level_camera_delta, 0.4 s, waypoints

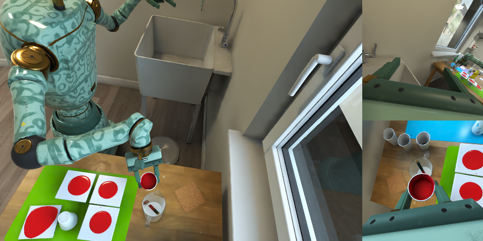R -28 697 285, 20 87 -44, -95 6 -32, 51. L -24 495 1211, 68 7 -73, -72 -12 -68, 110. Camera 849, 9 77 63, 99 -12 0

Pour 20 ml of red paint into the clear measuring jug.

R518499473532496502499 L500500500
